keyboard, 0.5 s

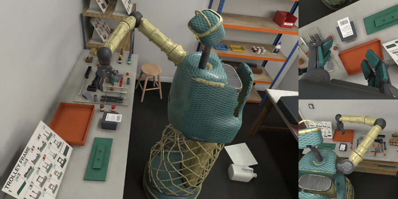R -203 852 1087, 0 100 -1, -62 -1 -78, 82. Base. Camera 1223, 7 65 75, 99 -10 0

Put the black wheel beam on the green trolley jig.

> a37 f48 w103 e12 x4
